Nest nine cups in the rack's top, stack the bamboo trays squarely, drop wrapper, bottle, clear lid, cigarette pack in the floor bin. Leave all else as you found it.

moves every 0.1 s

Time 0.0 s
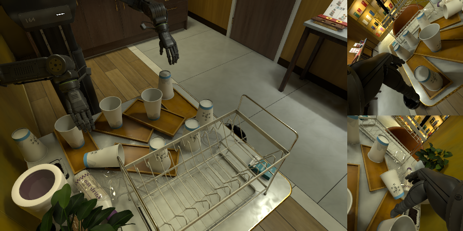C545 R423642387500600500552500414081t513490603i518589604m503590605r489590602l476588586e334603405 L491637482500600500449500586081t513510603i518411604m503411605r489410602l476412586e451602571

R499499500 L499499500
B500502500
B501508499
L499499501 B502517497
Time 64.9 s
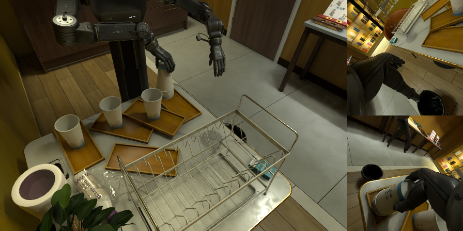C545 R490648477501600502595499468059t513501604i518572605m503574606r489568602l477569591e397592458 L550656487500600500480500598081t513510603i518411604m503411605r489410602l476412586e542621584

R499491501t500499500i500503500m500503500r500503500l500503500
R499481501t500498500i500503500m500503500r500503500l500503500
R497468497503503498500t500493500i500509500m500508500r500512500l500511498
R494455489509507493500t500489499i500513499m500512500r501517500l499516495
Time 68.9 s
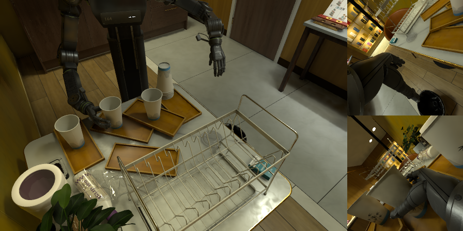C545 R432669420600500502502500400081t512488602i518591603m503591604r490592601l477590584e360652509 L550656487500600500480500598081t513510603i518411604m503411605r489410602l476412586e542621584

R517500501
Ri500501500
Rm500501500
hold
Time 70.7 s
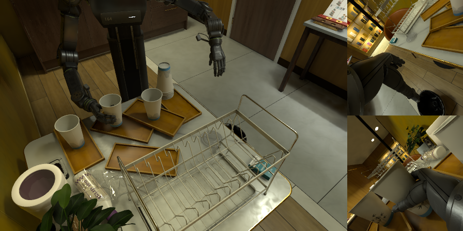C545 R437664421600504503503495400067t513498605i518578605m503577605r490575602l477576591e358652507 L550656487500600500480500598081t513510603i518411604m503411605r489410602l476412586e542621584

R524465525467490521500i500493501m500498500r500499500l500499500
R528466529461488524500t499509501i500493501
R529467530458488523500
R529468530457488522500
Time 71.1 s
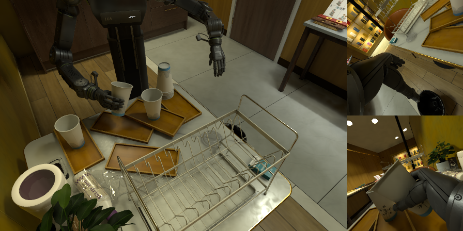C545 R446653430594533507521457412063t512501606i518577606m503576605r490575602l477575591e353648504 L550656487500600500480500598081t513510603i518411604m503411605r489410602l476412586e542621584

R529469531456488520500t500508501i500492500m500497500r500498500l500498500e491487481
R530468532455487519500e492486478
R530469532455487517500e496486477
R530469532454488516500
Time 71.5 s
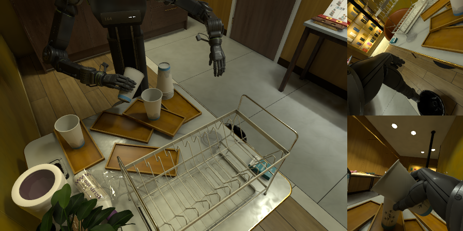C545 R456644440583555496545428448061t512502606i518575605m503575605r489574602l477573591e350643497 L550656487500600500480500598081t513510603i518411604m503411605r489410602l476412586e542621584

R529470532454488514500
R529470533453488512500t500508500i500493500r500498500l500498501
R529471533453487511500
R529471533452488509500
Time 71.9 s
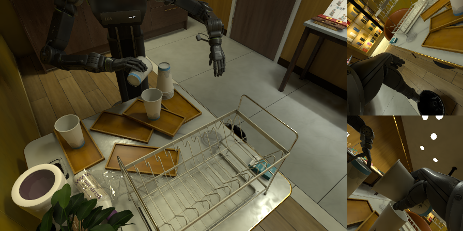C545 R466634450576560474562421499058t512503606i518574605m503574605r489573602l477573592e352640491 L550656487500600500480500598081t513510603i518411604m503411605r489410602l476412586e542621584

R529472533452488507500t500507500i500492500m500497500l501500500
R528473533452488506500
R528473532452488504500t500508500r500498500
R528474532452488502500
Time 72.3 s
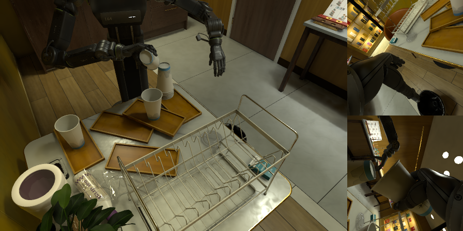C545 R476625460577545454564441549057t512504605i518573605m503573605r490572602l477573592e358638484 L550656487500600500480500598081t513510603i518411604m503411605r489410602l476412586e542621584

R528474531452488501500
R527474531452488499500t500505500l499500500
R525483529455488498500t500503500i500495500m500499500e520477474
R522500525461489497500t500501500i500496500
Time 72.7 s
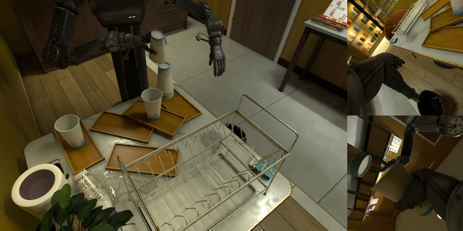C545 R486616471584516447555479581057t512503605i518572605m503572605r490571602l477573592e366631475 L550656487500600500480500598081t513510603i518411604m503411605r489410602l476412586e542621584

R516516518471492497500t501500500i500498500m500501500
R508526511483495498500
R502526505493498499500t501500500
R499517502
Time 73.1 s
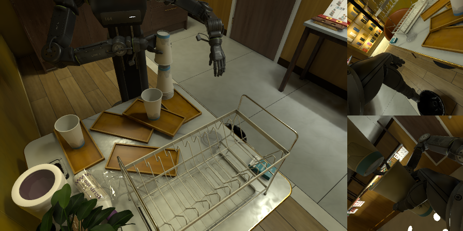C545 R491622475587500452548500587059t513501605i518572605m503573605r490571602l477573592e368627471 L550656487500600500480500598081t513510603i518411604m503411605r489410602l476412586e542621584

Ri500499500
Rt499500500
hold
hold
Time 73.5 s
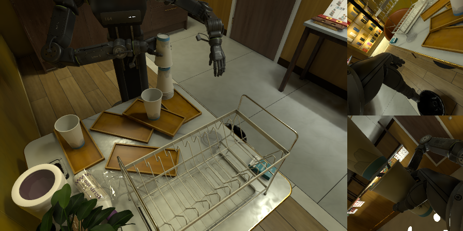C545 R491624475587500452548500587060t513500605i518572605m503573605r490571602l477573592e367627471 L550656487500600500480500598081t513510603i518411604m503411605r489410602l476412586e542621584

hold
Rt500501500
Rt500502500
R498499501
Rt501501500
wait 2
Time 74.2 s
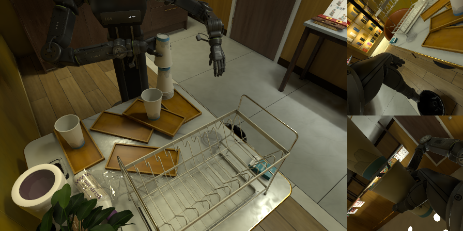C545 R490624475587500452548500587061t513500604i518572605m503573605r490571602l477573592e367627471 L550656487500600500480500598081t513510603i518411604m503411605r489410602l476412586e542621584

R498512501t500501500
R498524500
R498539500
R499547501
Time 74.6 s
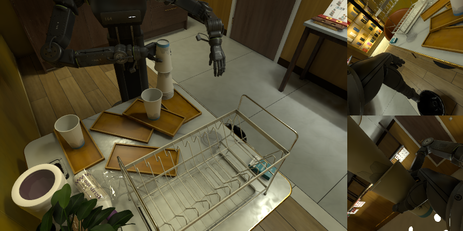C545 R490633475587500452548500587061t513499604i518572605m503573605r490571602l477573592e367627471 L550656487500600500480500598081t513510603i518411604m503411605r489410602l476412586e542621584

R499553501
R499554501
R499550501
R499543501
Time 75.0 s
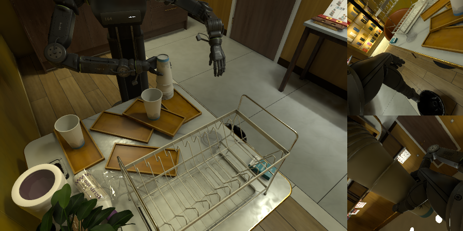C545 R490651475587500452548500587062t513499604i518573605m503573605r490571602l477573592e369628471 L550656487500600500480500598081t513510603i518411604m503411605r489410602l476412586e542621584

R498534501e510503500
R498527501
R498517501i500497500m500499500r501500500
Rt503508501i500495500m500498499
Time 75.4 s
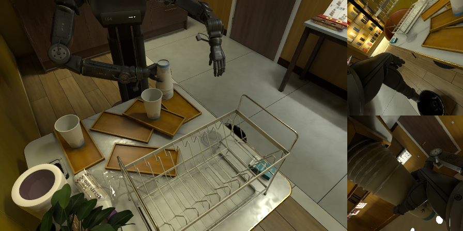C545 R490659475588499452548500588066t510497604i517576605m503574606r490574602l476574592e372628471 L550656487500600500480500598081t513510603i518411604m503411605r489410602l476412586e542621584

R499504501t504513501i500492500m500496499r500499500
Rt504516501i500490500r500499500l501499500
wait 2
R498500502t502507501i500495500m500498500r500499500l500499500
R498499503t499500500i500499500m500499500r500499500l499500500
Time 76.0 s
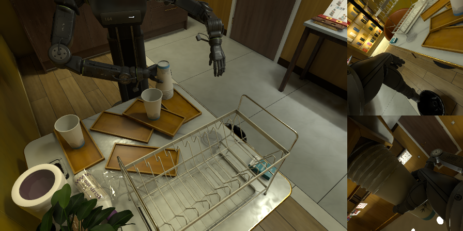C545 R490660475588500452548501588066t511498604i518577605m503575605r490575602l477574591e372629471 L550656487500600500480500598081t513510603i518411604m503411605r489410602l476412586e542621584

R497499503t500499500i500501500m500501500r500501500l500499500
R495499504t500498500i500501500m500501500r500502500l500503500
R487498508t501498500i500502500m500502500r500502500l500501500
R477497513t501498500i500502500m500503500r500503500
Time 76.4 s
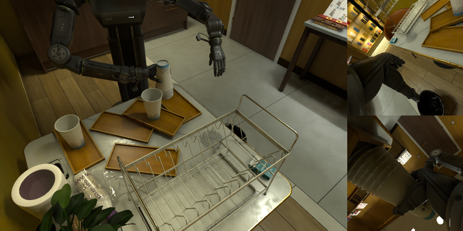C545 R489660476588500452548500588071t511494604i518579605m503577605r489577602l476578591e370629472 L550656487500600500480500598081t513510603i518411604m503411605r489410602l476412586e542621584

R463495519t501494499i500507500m500511499r500509500l501506497
R452494522503502500500t502489496i500512498m500515498r500515499l499515492
R446494512513505501500t501487494i500515495m500517495r500518495l500517491
R445495497524510501500i500511495r500513495l499515490e448489517
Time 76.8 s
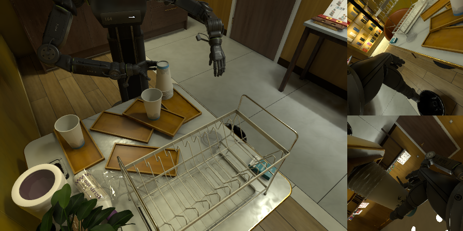C545 R474658482586503450550496586081t513483600i518592602m503593603r489592601l477587586e355630478 L550656487500600500480500598081t513510603i518411604m503411605r489410602l476412586e542621584

R448496481533513501500t500497498r500507496e454483513
R453498471538515500500l499505496e460481510
R456498466539516499500t501501500e465480508
R457498465540517497500t500501500e469478507
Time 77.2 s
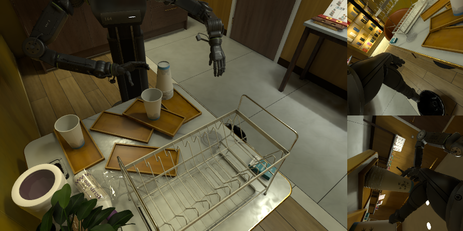C545 R458658473577527443563464568081t513481598i518598599m503598600r489599597l477595581e340624482 L550656487500600500480500598081t513510603i518411604m503411605r489410602l476412586e542621584

R457499465539517495500t500499500
R457499465539517493500t500499500
R457500464538517491500
R457500464538517489500
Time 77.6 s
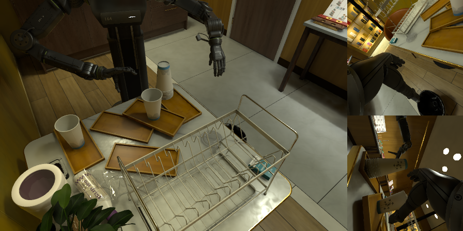C545 R443659461569549446570435531081t513480598i518598599m503598600r489599597l477595580e331617484 L550656487500600500480500598081t513510603i518411604m503411605r489410602l476412586e542621584

R456500463538516487500
R456501464537516485500
R456501464536516484500
R456502464535517482500e488486506
